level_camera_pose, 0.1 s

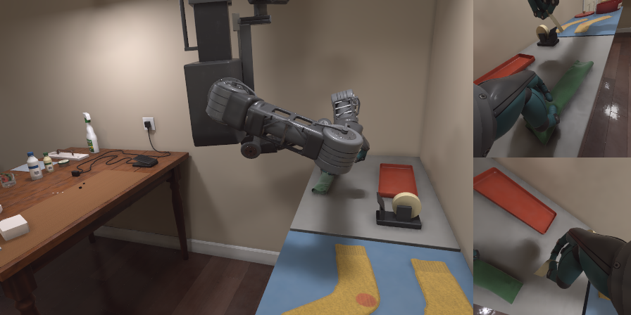R 373 416 1097, -35 92 16, 83 38 -40, 0, tips 17 38 106, 20 50 108, 7 45 63, -10 44 55. L 354 550 1308, -29 94 -16, -48 0 88, 3, tips 18 -33 106, 18 -60 108, 7 -44 74, -10 -40 67. Base. Camera 561, -2 32 95, 100 8 0
R593604524465592516583538460000t500500500i500500500m500500500r500500500 L589637577471594484452500588003t500500500i500500500m500500500r500500500 B500500500

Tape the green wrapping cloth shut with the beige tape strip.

R593609535465592516583539461000t502508496i500492495m500499501r500499500 L588638577471594484452500588004t499501500i500499500r500500499
